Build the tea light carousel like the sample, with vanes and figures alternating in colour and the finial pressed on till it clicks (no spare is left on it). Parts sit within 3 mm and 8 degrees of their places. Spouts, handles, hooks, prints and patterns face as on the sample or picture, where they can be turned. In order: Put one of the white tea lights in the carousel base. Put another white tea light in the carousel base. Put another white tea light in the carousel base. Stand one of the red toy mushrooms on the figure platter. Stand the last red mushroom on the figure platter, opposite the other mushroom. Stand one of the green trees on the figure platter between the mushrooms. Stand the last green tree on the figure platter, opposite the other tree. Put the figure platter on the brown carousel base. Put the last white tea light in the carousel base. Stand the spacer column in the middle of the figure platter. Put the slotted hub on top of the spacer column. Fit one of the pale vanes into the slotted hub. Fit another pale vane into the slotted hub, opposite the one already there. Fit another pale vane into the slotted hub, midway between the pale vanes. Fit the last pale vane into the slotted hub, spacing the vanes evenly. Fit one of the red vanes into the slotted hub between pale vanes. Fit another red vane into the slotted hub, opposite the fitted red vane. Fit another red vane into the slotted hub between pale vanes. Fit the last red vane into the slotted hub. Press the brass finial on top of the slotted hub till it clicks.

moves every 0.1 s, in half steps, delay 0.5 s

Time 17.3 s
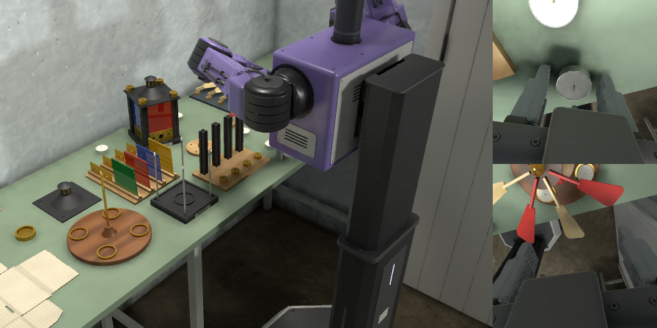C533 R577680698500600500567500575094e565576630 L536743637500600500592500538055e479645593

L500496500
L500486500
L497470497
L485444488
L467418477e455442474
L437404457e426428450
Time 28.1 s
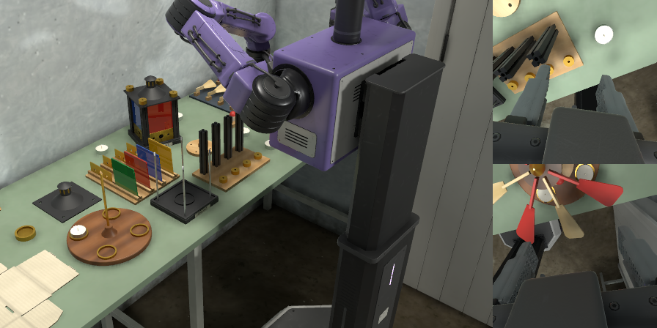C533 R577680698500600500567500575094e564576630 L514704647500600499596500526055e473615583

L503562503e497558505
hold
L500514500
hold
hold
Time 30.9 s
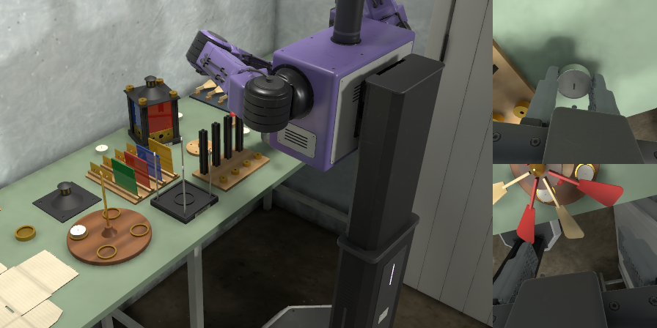C533 R577680698500600500567500575094e565576630 L522735651500600500597500525037e478639592

L409406390498496500500e422434370
L403422380e425448357
L400440375498496500500e430464346
L397452370498496500500e439482336
L396464368e447498327
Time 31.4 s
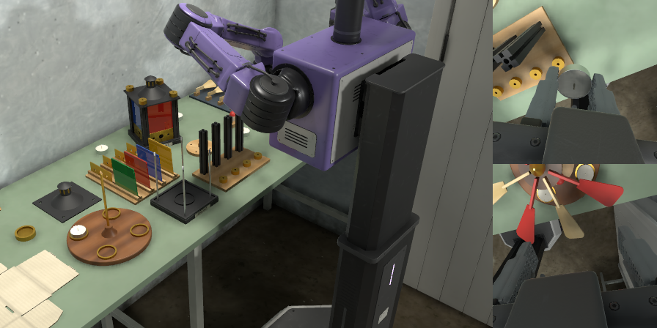C533 R577680698500600500567500575094e565576631 L514706641500600501597500526037e466619579

L394474365498496501500e460514318
L392482365498496501500e474532314
L392490365498496501500e489552311
L392496365498496500500e506570309
L392502365496496499500e523588316
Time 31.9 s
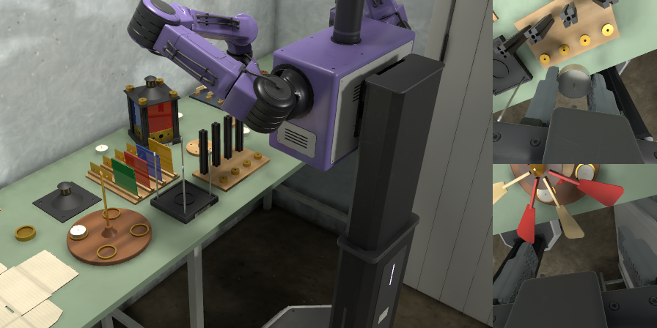C533 R577680698500600500567500575094e565576631 L495690617500600501596500528037e451609550

L392506365496496499500e541608325
L394512365496496501500
L394518365498496501500
L394524365498496501500
L394532365
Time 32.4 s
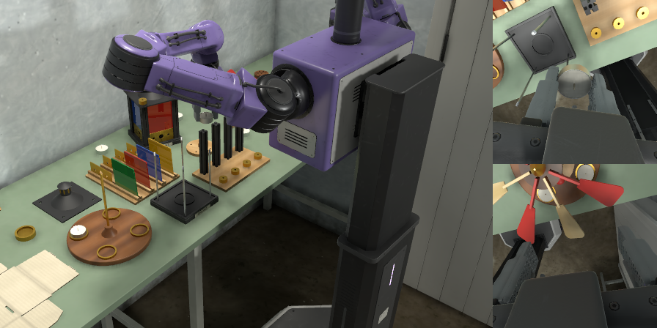C533 R577680698500600500567500575094e565576631 L472686587500600502595499531037e448619503

L396540368498496501500
L397552370
L399564373496496501500
L405580379496496501500
L412598386
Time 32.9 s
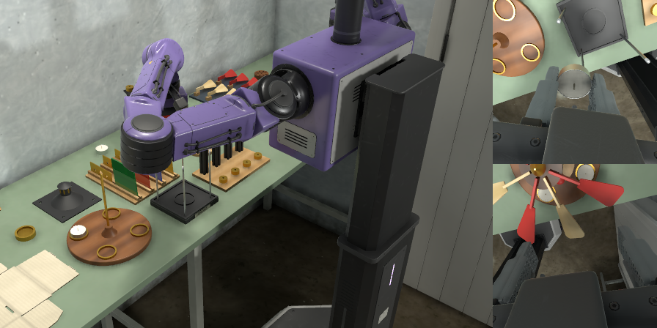C533 R577680698500600500567500575094e565576631 L453688563500600501594499534037e459641479

L425618400498496500500e556572500
L437634416e547574510
L455640441e539572518
L473634462e532564521
L487606480e525548517
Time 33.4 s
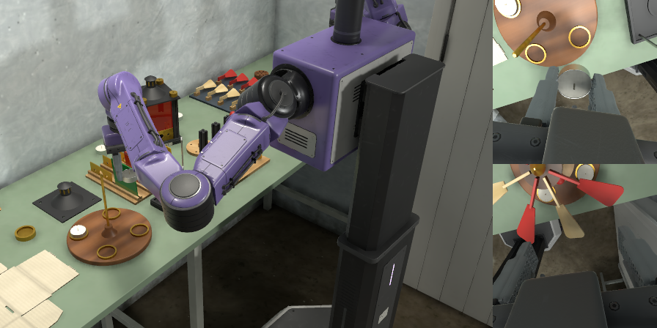C533 R577680698500600500567500575094e565576630 L433698537500600501593499536037e477662468

L496576491e517534513
L499542496
L500520498
hold
hold
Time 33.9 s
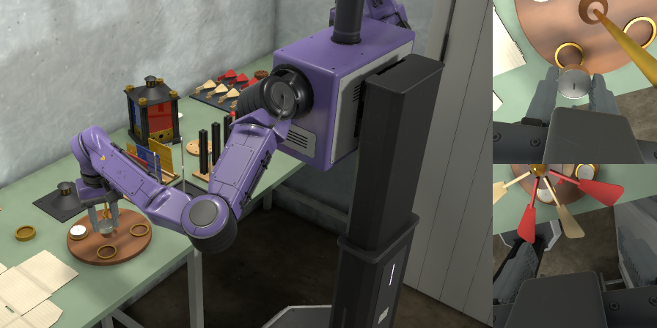C533 R577680697500600500567500575094e565576630 L420726521501600501593499537037e487678471

hold
hold
L500504500
L500508500
L500512500
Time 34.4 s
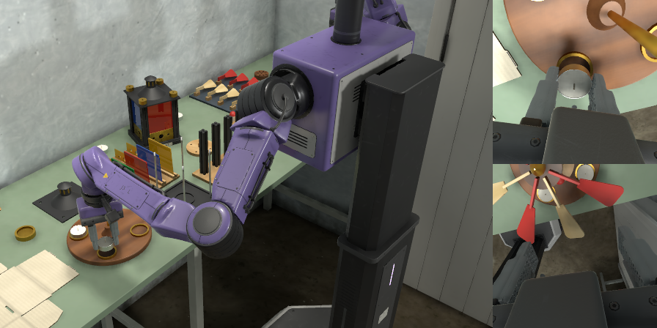C533 R577680698500600500567500575094e565576630 L420733520500600500593499537037e488680471

L500512500
L500514500
L500514500
L500514500
L500512500500500502500
L502512500
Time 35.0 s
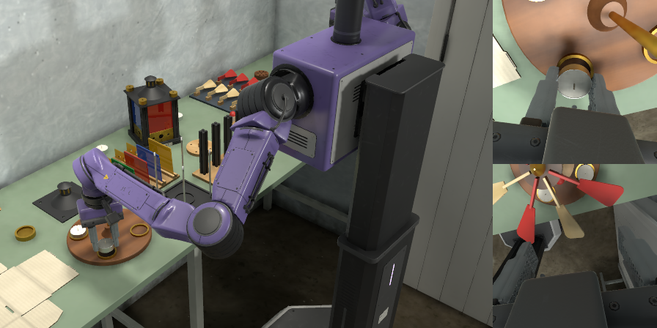C533 R577680698500600500567500575094e565576630 L420735520500600500593500537037e488680472

L502512500
L502512500e505510505
L500512500
hold
L500508500
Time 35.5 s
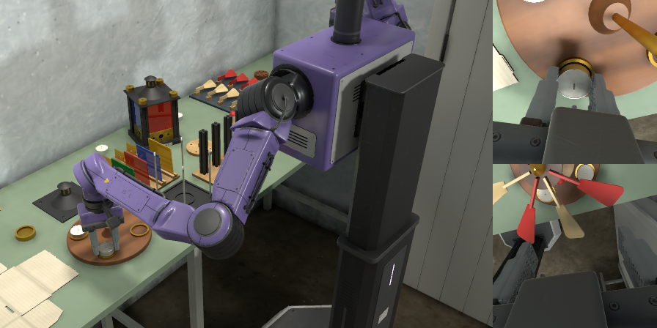C533 R577680698500600500567500575094e565576630 L420737520500600500593500537037e489681472

L500500500
hold
hold
hold
hold
